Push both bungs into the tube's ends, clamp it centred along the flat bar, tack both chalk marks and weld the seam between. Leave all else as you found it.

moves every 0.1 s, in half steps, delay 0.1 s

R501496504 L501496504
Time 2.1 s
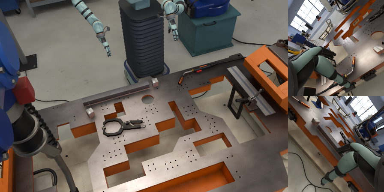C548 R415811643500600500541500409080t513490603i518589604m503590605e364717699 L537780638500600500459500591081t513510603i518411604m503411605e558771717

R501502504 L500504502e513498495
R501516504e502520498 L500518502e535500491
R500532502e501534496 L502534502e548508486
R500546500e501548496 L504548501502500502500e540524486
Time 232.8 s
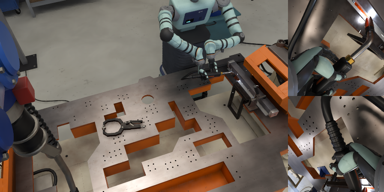C548 R594832578547509412484599501004t513528601i518550602m504538602e525757612 L612833591517526405509403476041t512489604i517435605m504435605e664809664

R500494498500498502500 L502496498
Re506494501
R500496500 L500496500
R500496500 L500496500
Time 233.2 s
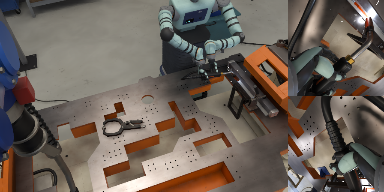C548 R594832577547509412484599501004t513528601i518550602m504538602e526757612 L612833591517526405509403476041t513489604i517435605m504435605e664809664

R500494500 L500496500
R500494500 L502496500
R500494500 L502496500
R500496500 L502496500
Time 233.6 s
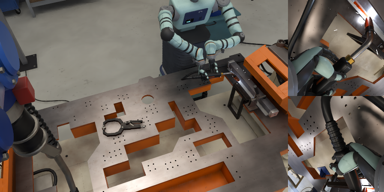C548 R594832576547509412484599501004t513528601i518550602m504538602e526757612 L612833590517526405509403476041t513489604i517435605m504435605e664809663

R500494500 L500496500
R500494500 L500496500500502500500
L500494500
R500494500 L502496500
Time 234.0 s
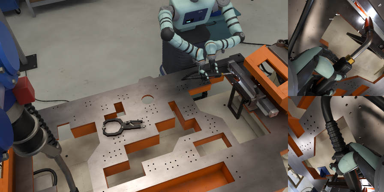C548 R594832576547509412484599501004t513528601i518550602m504538602e526757612 L612833589517526405509403475041t513489604i517435605m504435605e664808663

L502496500
R500496500 L500496500
R500494498 L500496500
L500496500
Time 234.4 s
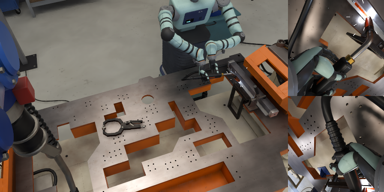C548 R595832575547509412484599501004t513528601i518550602m504538602e526757612 L612833589516526405509403475041t513489604i517435605m504435605e664808663

R500494500500498500500 L502494500
R500494500 L502496500
R500494500 L502496500
R500496500 L500496500
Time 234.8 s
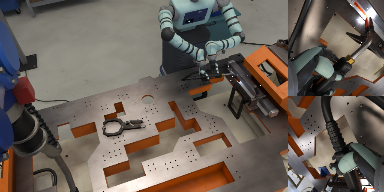C548 R595832574546509412484599501004t513528601i518550602m504538602e526757612 L613833588516526405509403475041t513489604i517435605m504435605e664808663

R500496500502498500500 L500496500
R498494500 L500496500
R500494500 L500496500
R500494500t500525490m503479485 L502496500
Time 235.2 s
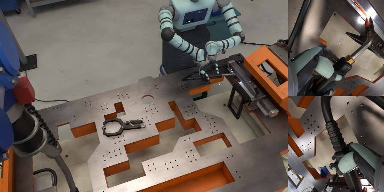C548 R595832574546509412484599502004t513528601i518550602m504538602e527757612 L613833587517526405509403475041t513489604i517435605m504435605e664808663

R500494500 L502496500
R500494498 L500496500
Rm503478483 L500496500
R500494500 L500496500
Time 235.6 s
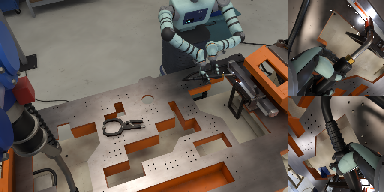C548 R595832573546509412484599502004t513528601i518550602m503538602e527757612 L613833586516526405509404475041t512489604i517435605m504435605e664807663

R500494500 L502496500
R500494500500498500500 L502496500
R500494500m503479485 L502496500
R500494500 L502496500
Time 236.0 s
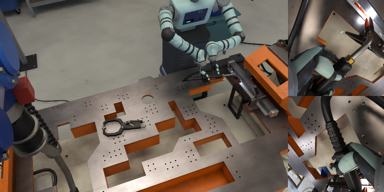C548 R595832572545509411484599502004t513528601i518550602m504538602e527757612 L613833586516526405509403475041t512489604i517435605m504435605e664807662

R500494500 L500496500
R500494500m503478483 L500496500
R500494500 L500496500500502500500
R500494500 L502496500
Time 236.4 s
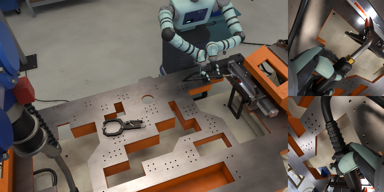C548 R596832572545509411484599502004t513528601i518550602m504538602e527757612 L614833585516526405509403475041t513489604i517435605m504435605e664807662

R500494500m503479485 L502496500
R500494500
R500494500 L500496500
R500494500m503477483 L500496500
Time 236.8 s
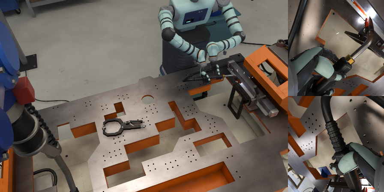C548 R596832571545509411484599502004t513528601i518550602m503538602e527757612 L614833584516526405509404475041t513489604i517435605m504435605e664806662

R500496500 L502496500t501481497i501511498m499507498
R500496500500498500500 L502496500
R500494500 L502496500
R500494500 L500496500
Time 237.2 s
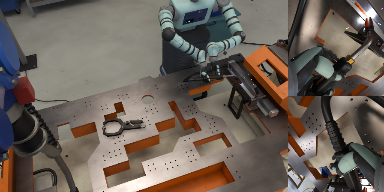C548 R596832570545509411484599501004t513528601i518550602m504538603e528757612 L614833584516526405509404475041t512489604i518436605m503435605e664806662

R500494500 L500494500
R500494500 L500494500
R500494500 L502496500
R500494500 L500496500
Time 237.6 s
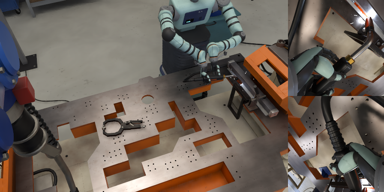C548 R596832570545509411484599502004t513528601i518550602m504538603e528757612 L615833583516526405509404475041t512489604i518436605m503435605e664806662

R500496500m503478484 L500496500t502482498i500510499m500506499
R500494500 L500496500
R500494500m503477483 L502496500
R500494498 L502496500t501484497
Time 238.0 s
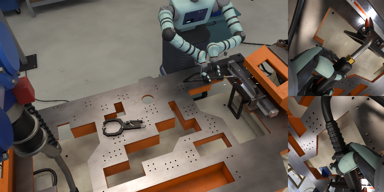C548 R597832569545509411484599501004t513528601i518550602m503538603e528757612 L615833582516526405509404475041t513489605i518435605m503435606e664806661

R500494498m503478484 L502496498500502500500t501485498i500509499
Rm503477483 Lt501486498i500508499m500506499
hold
hold
